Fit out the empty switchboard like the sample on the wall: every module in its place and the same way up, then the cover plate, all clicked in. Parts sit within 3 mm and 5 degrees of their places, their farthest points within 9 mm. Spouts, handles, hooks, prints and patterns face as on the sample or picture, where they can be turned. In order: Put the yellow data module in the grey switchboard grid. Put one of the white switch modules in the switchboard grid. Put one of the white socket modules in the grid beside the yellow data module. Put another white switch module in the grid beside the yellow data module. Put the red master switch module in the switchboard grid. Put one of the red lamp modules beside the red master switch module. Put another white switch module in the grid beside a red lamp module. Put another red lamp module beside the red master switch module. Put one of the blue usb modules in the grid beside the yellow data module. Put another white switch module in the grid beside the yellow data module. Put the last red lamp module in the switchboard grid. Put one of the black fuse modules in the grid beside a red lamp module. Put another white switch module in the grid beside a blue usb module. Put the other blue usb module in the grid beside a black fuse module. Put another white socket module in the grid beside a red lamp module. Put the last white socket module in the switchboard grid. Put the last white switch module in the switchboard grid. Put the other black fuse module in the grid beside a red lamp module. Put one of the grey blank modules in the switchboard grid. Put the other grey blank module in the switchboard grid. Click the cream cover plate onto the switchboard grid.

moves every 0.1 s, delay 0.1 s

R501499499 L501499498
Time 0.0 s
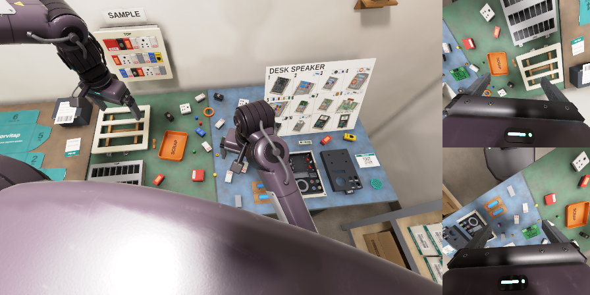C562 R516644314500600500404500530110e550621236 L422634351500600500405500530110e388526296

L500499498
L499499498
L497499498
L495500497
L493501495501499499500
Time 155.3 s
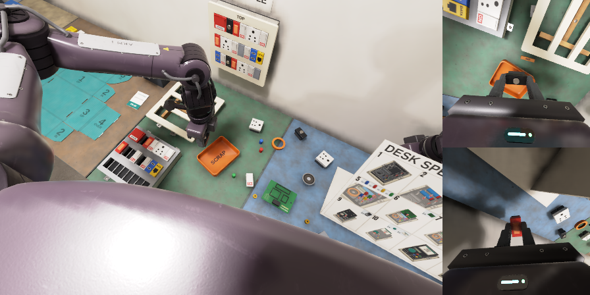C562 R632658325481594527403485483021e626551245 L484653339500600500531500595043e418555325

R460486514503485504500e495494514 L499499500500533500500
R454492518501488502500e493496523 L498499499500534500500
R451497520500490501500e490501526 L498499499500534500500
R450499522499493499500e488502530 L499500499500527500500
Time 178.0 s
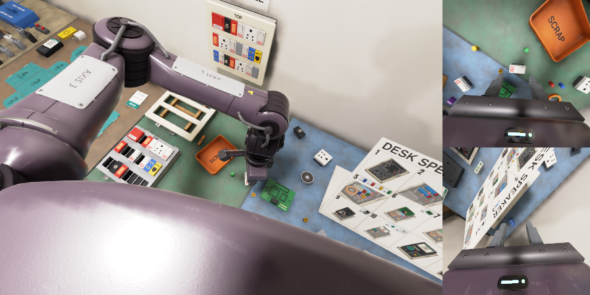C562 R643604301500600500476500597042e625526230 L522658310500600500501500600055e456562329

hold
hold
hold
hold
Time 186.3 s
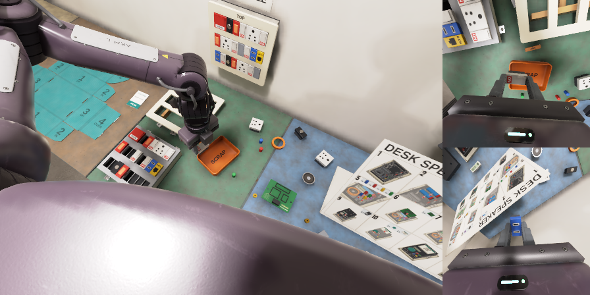C562 R626600308506600502454501589021e624523234 L483653331500600500573500568043e419548326

R449500490499481502500e498495502
R449508491500481501500e498497506
R450516493500481501500e497498513
R451522496499481501500e496499521
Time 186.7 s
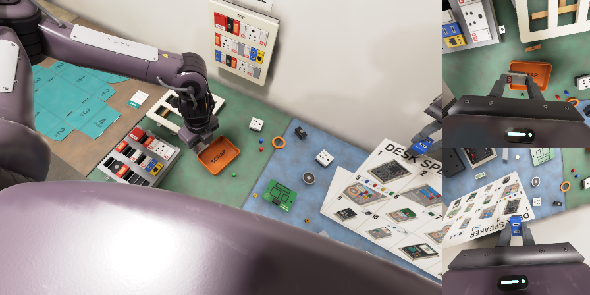C562 R604600305504600503431501572021e623520234 L483653331500600500573500568043e419548326

R452527499499481501500e493499528
R452529500500481501500e491499531
R453529501500481501500e488501535
R453529501500482501500
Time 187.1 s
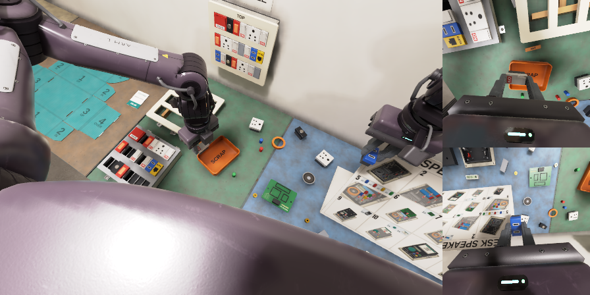C562 R583611304503600502413501549021e620519244 L483653331500600500573500568043e419548326

R453529500499482501500
R454529500499481501500
R454529501500481501500
R454529501500481501500
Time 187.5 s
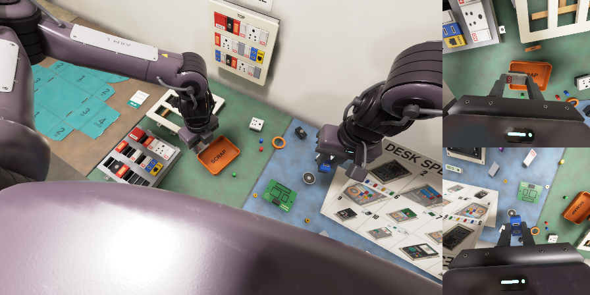C562 R562624304501600501402501522021e613521262 L483653331500600500573500568043e419547326

R454529501500481500500
R454529501500482500500
R454529501499482501500e462518535
R455528501499482501500e460522531
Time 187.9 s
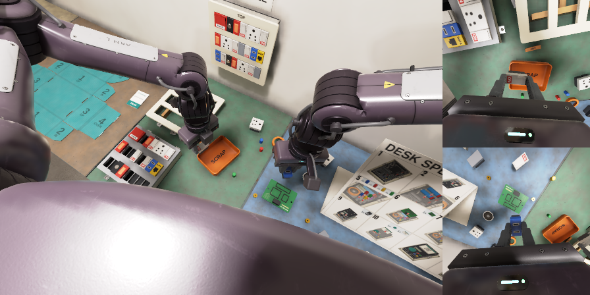C562 R544636305501600501400501496021e599529280 L483653331500600500573500568043e419547326

R458526501500483500500e464524525
R463523500500485500500e464522520
R473517499500489500500
R484510499501491500500
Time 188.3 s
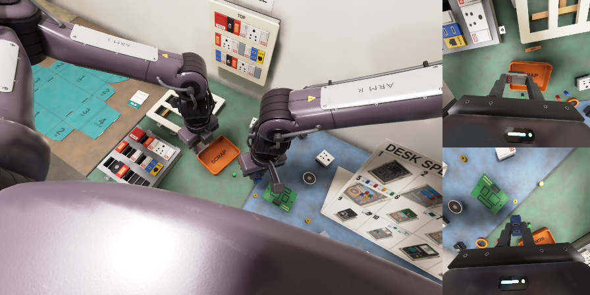C563 R523650306501600499405500468021e582538292 L483653331500600500573500568043e419548325

R494504499500483501500
R500500499500472501500
R501499499500462500500e492485501
R501499499500455500500
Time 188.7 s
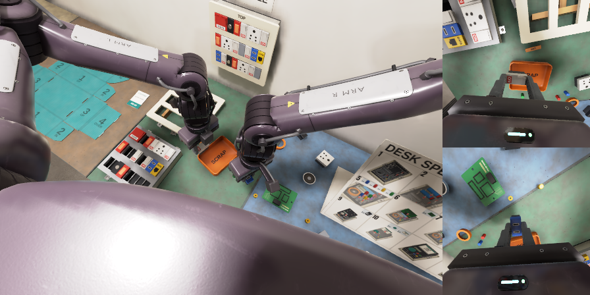C563 R519653306500600500418500443021e577539294 L483653331500600500573500568043e419548326

R500499499500452500500e487484501
R500499498500451500500
R501499498500450500500
R502500499500451500500e487484499
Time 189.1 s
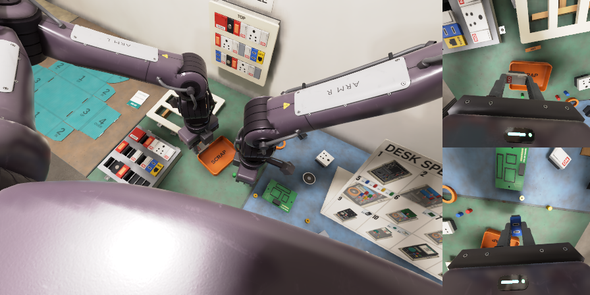C563 R519653306500600500476500403021e571532294 L483653331500600500573500568043e419548325

R502500499500451500500e489488499
R501499499500453500500e495496500
R500499499500462500500
R500499499500474500500e504505501
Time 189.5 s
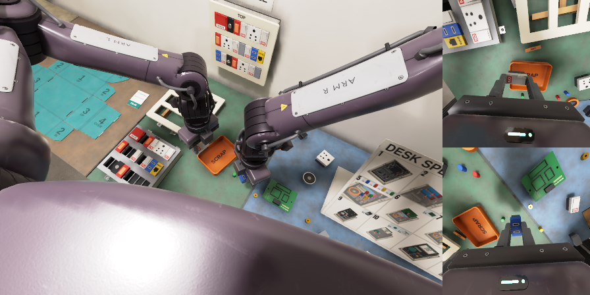C563 R519653306501600500547499412021e567527294 L483653331500600500573500568043e419548326

R501499499500487500500
R501500499500496501500
hold
hold
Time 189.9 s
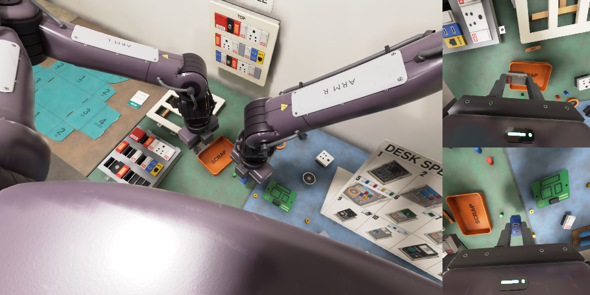C563 R519653306500600500568500426021e568529294 L483653331500600500573500568043e419548326

hold
hold
R502499498 L502499499
R503500498 L503499498
L502499498
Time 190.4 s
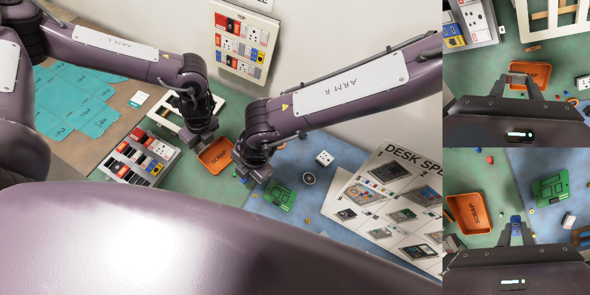C562 R519653306500600500568500426021e569529294 L484653331500600500573500568043e420548326

hold
hold
B500501500
B500506502
B500514506
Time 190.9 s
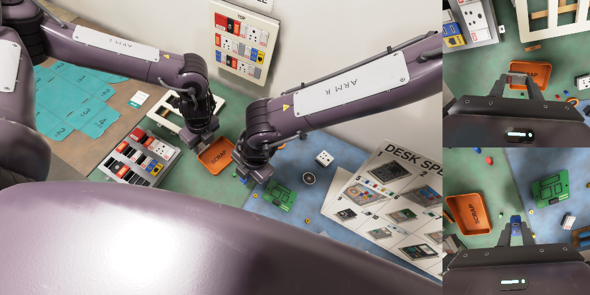C562 R519653306500600500567500426021e568529294 L484653331500600500573500568043e420548326

B500523509
B499530511
B499537514
B499543516
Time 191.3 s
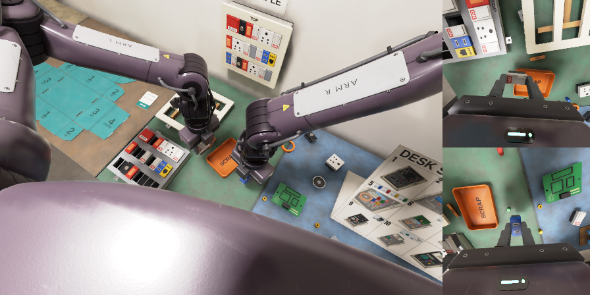C562 R519654306499600500567500426021e565529295 L483653331499600500573500568043e416548326

B499548518
B499551520
B499555521
B498557522
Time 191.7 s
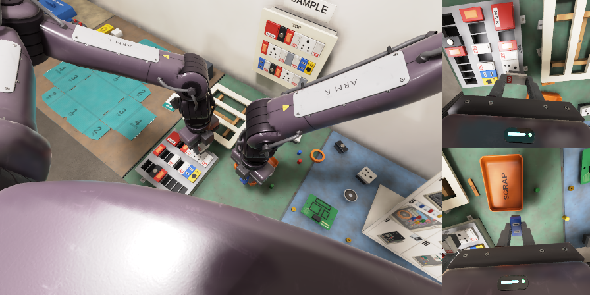C562 R519654306500600500567500426021e568529294 L484653331500600500573500568043e419548326

B498558522
B498558523
B499557522
B499556521
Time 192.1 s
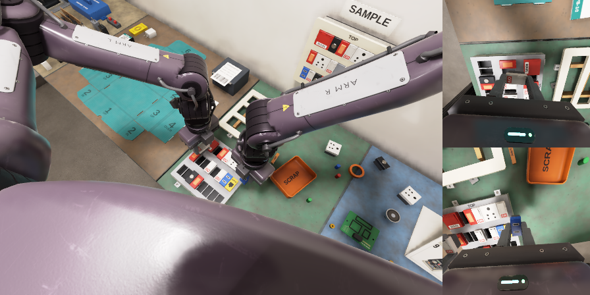C563 R519653306500600500567500426021e569529294 L484653331500600500573500568043e420548325

B499553520
B498548519
B499543517
B499537514
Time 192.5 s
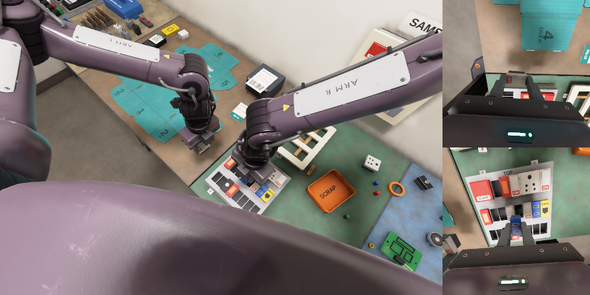C563 R520654306500600500567500426021e566529295 L484653331500600500573500568043e417548325

B499531512
B500524509
B500516506
B500508503
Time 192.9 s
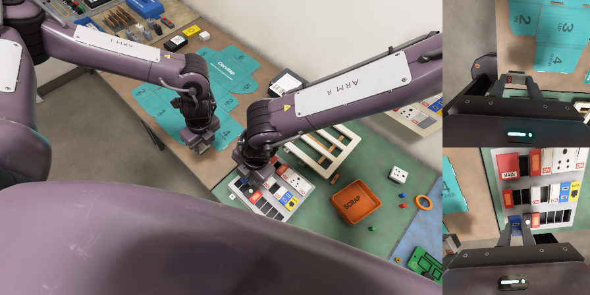C563 R520653306500600500567500426021e570529294 L485653331500600500573500568043e421548326

hold
hold
hold
hold
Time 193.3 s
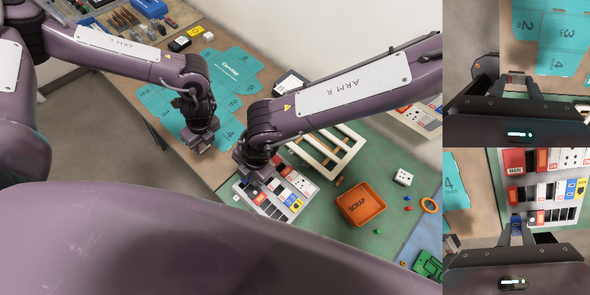C563 R520653306500600500567500426021e569529294 L484653331500600500573500568043e420548326

hold
hold
hold
hold
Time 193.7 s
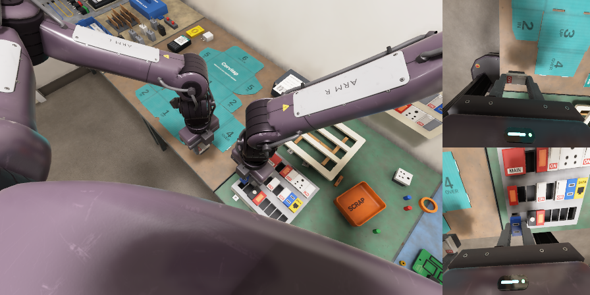C563 R519653306500600500567500426021e569529294 L484653331500600500573500568043e420548326

hold
R499503498498500502500 L499499499
R497506497497499504500 L496499499
R497507497497499505500
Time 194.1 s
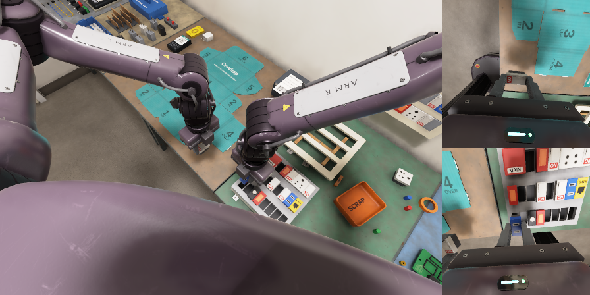C562 R519654306499600498567500426021e569529294 L484653331500600500573500568043e419548326

R498505497497499504500e510512500
R499503497
L501498498
hold
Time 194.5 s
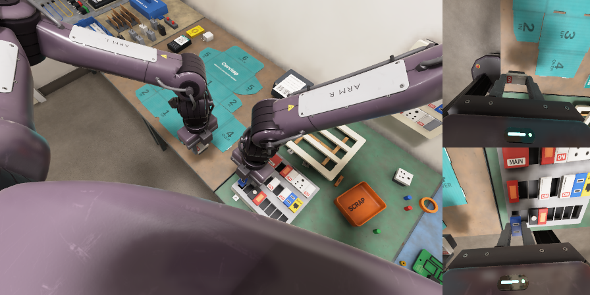C563 R518656305494600494569500427021e572533294 L483653331500600500573500568043e419548325

hold
R500506499
R501512500e503515502
R501512499e507518501
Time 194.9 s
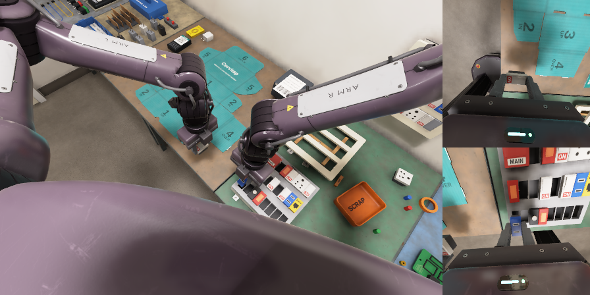C562 R518658305494600494569500427021e572534294 L483653331500600500573500568043e419548325

R501509499500500501500e506514500
R501507498
R500506498
R500507499
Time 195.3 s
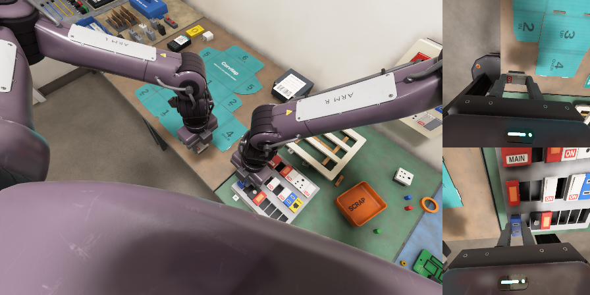C563 R518661305493600494569500427021e574540294 L483652331500600500573500568043e418547325

R500509499e503512501
R500512499e504517500
R500514498e502518500 Le501503501
R500513498e501515500
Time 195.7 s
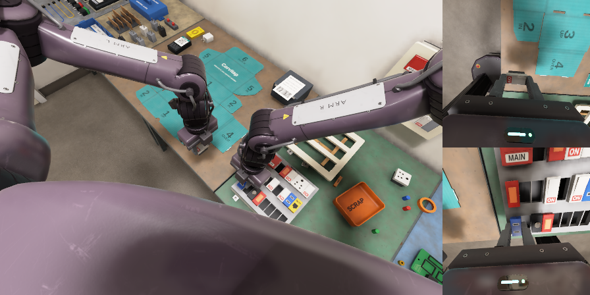C562 R518666306494600494569500427021e574545295 L483654331500600500573500568043e419548326

R500515498
hold
R500511498
R500505498
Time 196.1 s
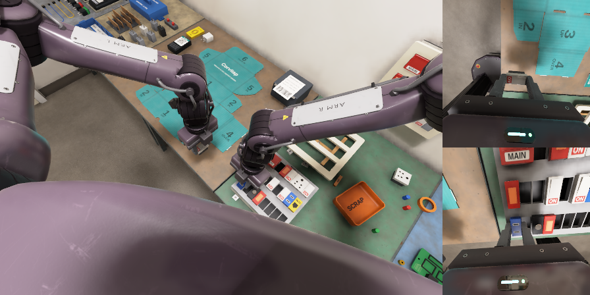C562 R518667306493600494569500427021e575547296 L483654332500600500573500568043e419548326

R500499499
R500497499
hold
hold
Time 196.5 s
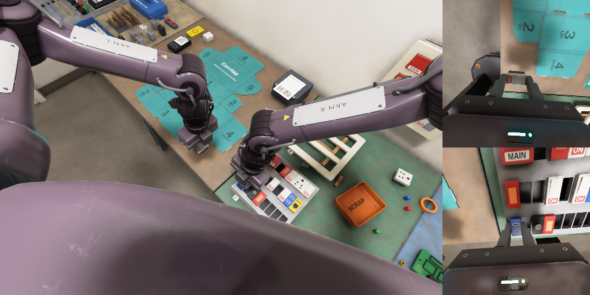C563 R518667305493600494569500427021e575546294 L483653331500600499573500568043e419548325

hold
R500497499500500500512
hold
hold
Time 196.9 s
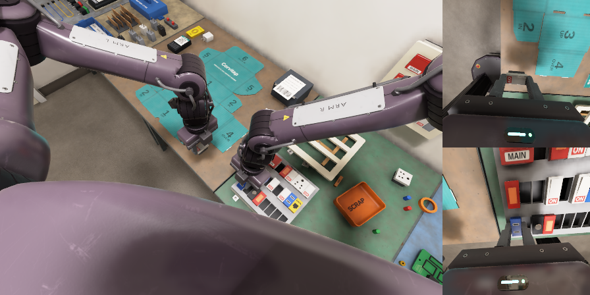C563 R518667305493600494569500427021e575547294 L483653331500600500573500568043e419548325

hold
hold
hold
hold
hold
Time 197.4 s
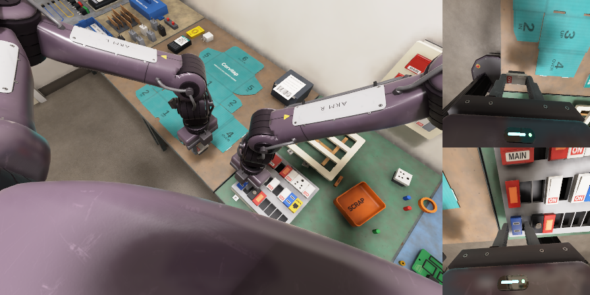C562 R518666305493600494569500427033e575546295 L483653331500600500573500568043e419548325

R501493498
R503485498 L501499498
R513479499501500499500 L506496494
R527477499 L513493489
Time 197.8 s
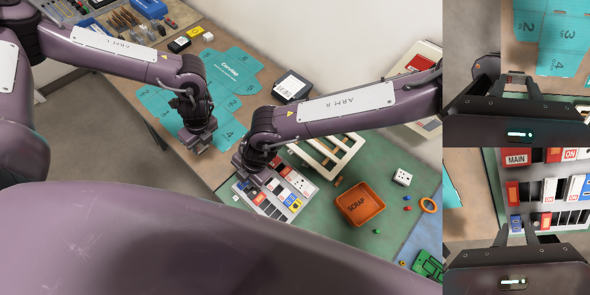C563 R519662305494600494569500427033e576544294 L483653331500600500573500568043e419548325

R539482499501500499500 L526492480
R547490499502500498500 L537494471
R550496500e541504478 L542497467
R549499500501500499500e547517472 L542500466
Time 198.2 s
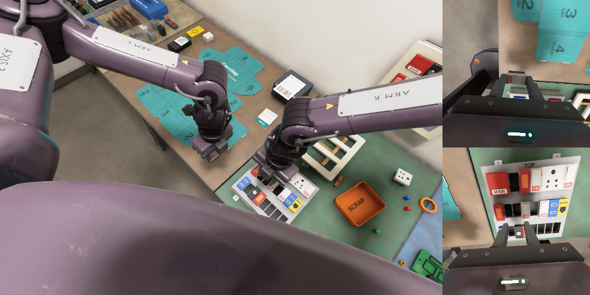C562 R534656305496600496569500427033e589536288 L493651323500600500573500568043e428549328

R549501499501500498500e544521469 L543501466e549508505
R548501500502500498500e537516469 L542502466e552509501
R544503500502500498500e529513471 L538507469e546510498
R537504499501500498500e521510477 L531512473e539514495
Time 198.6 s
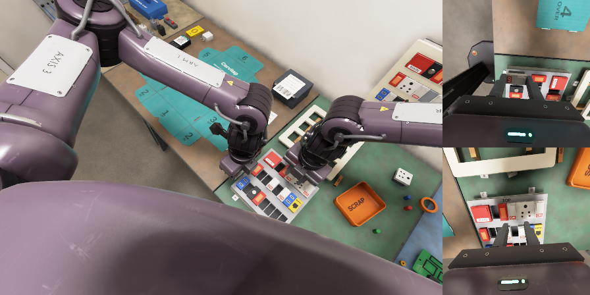C562 R557656306498600499569501427033e607543275 L514651307500600500573501568043e448552331

R523505499 L519514483
R512506500501500499500 L508512493501499499500
L500507498
R499500500
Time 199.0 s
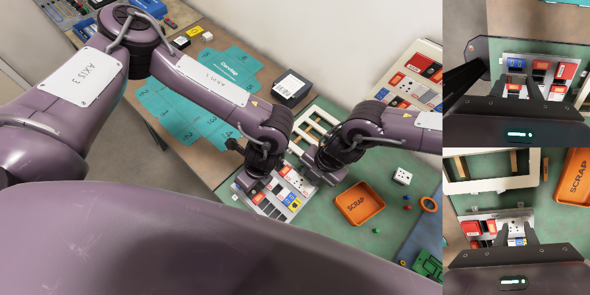C562 R567658306499600500569500427033e613545268 L521657301500600501573500569043e460557329

hold
hold
hold
hold
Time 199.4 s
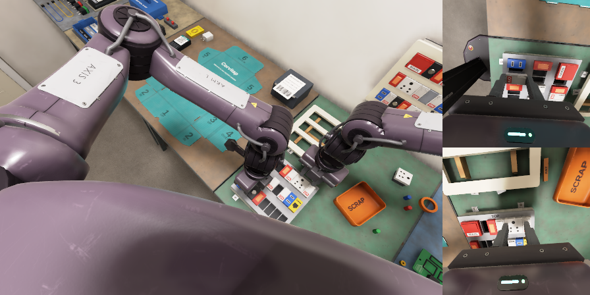C562 R567658306499600500569501427033e614546268 L521657301500600501573499569043e461558329

R498499500 L498500500
R497499501
L498499500
L498499500
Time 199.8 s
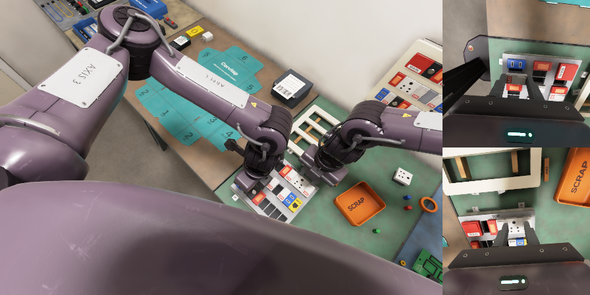C562 R567658307499600500569501427033e614546268 L521657301500600501573499569043e460558329

hold
hold
L499505498
L499511498
L499511499
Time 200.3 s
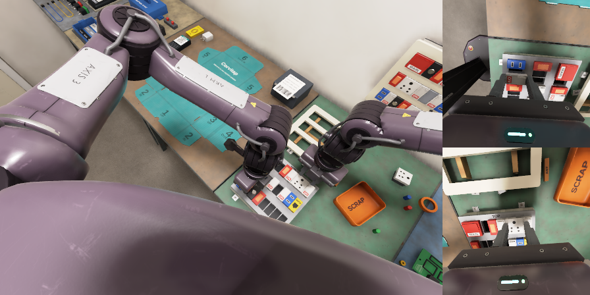C562 R566658307499600500569501427033e614546268 L521658301500600501573500569043e460558329

L499508499500500500500
L499507499
L499507499
L499507499
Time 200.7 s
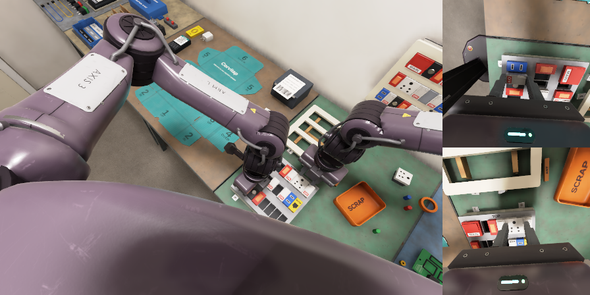C562 R567658307499600500569501427033e614546268 L521662301500600500573500569043e461561328

L499508499
L499511499
L499513499
L499513499
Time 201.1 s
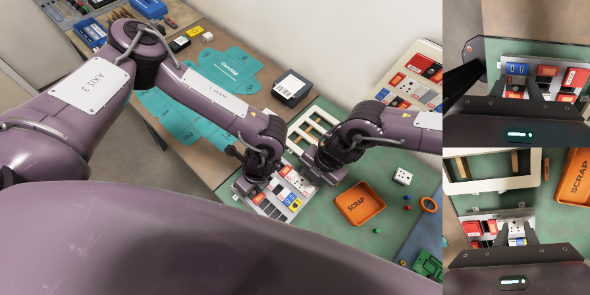C562 R567658307499600500569501427033e614546268 L521666301500600501573500569043e462563328

L499513499
L498512499
L498511499
L498504499
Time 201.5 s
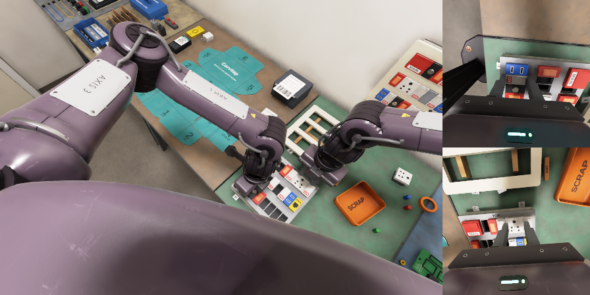C562 R567658307500600500569501427033e614546269 L522667302500600501573499568043e462564328

L498498499
L499497499
hold
hold
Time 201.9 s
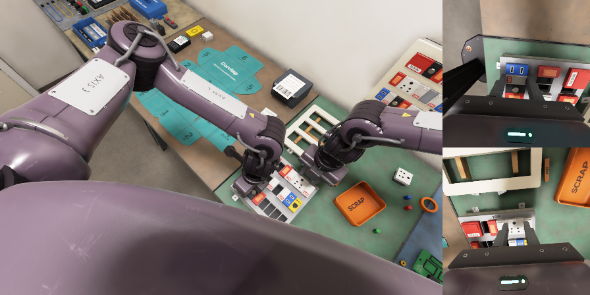C563 R566658307499600500569500427033e613545268 L521666301500600500573500569043e461563328

hold
L499497499500500500512
hold
hold
hold
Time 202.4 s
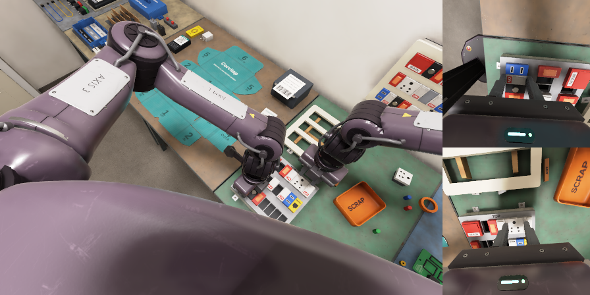C562 R566658306499600500569501427033e614545268 L521666301500600500573500569043e461563328

hold
hold
hold
hold
R499498504500498500523 L499492499
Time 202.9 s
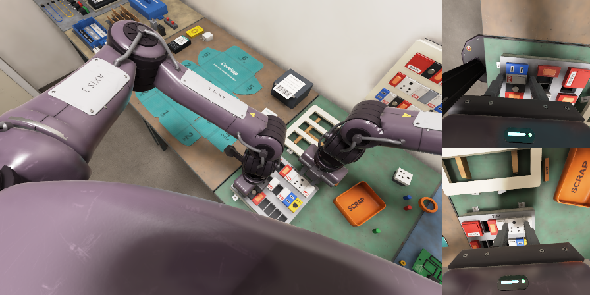C562 R567658307499600500569501427033e614546268 L521666301500600500573500569055e461563328

R499497511500496500500 L499484501500499500500
R499498523500493499500 L498478511500493500500e494485504
R499499533500491499500 L497477523500486500500
R499500535500490500500 L498483536500483500500
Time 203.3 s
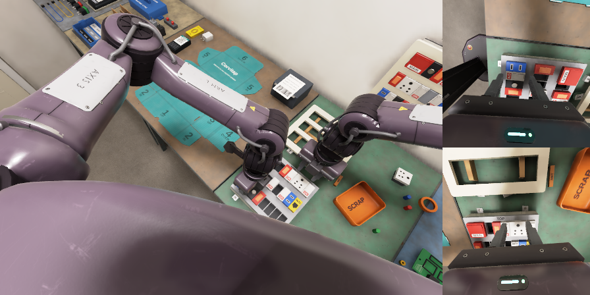C562 R567658310499600500572500430040e611545271 L521661302500600500571500570055e460559329

R499501531500491500500 L498491545500483500500
R499500522500494500500 L498496549500483500500
R499499512501497500500 L498498550500483500500
R499499504 L499498550500483500500
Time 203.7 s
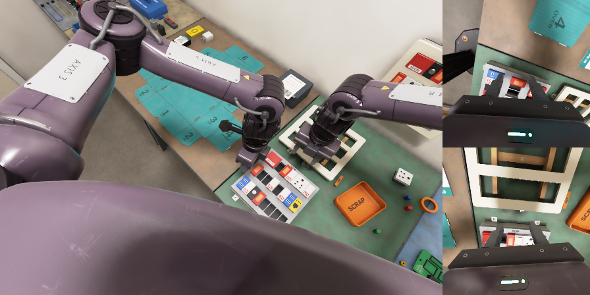C563 R567658325500600499581500441056e605546277 L520655321500600500549500587055e454556330

L498499550501484500500e504496500
L498500550501484500500
L499500550501483499500
L498502544500484499500
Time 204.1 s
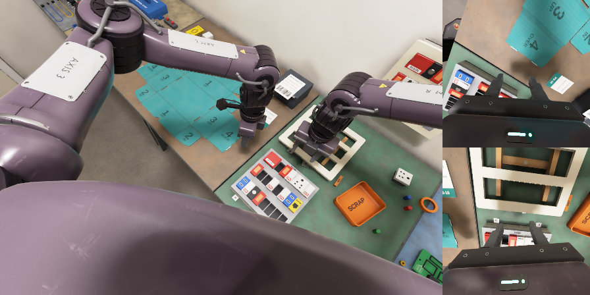C562 R567658327500600500582500442056e604546278 L520655345499600500525500597055e454555330

L498504537500487500500
L498505524501491500500
L499505511501492500500
L499503503501484500500
